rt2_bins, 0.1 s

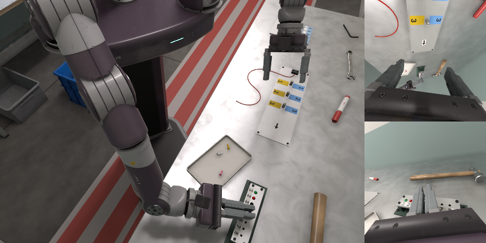R 592 50 75, 52 84 -16, 84 -53 -4, 7. L 318 348 152, 56 -29 -78, 77 54 35, 94. Camera 674 -161 691, -52 25 -82, 44 90 -1

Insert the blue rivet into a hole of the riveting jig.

0 128 128 125 127 126 128 255 128 128 128 128 128 128 0
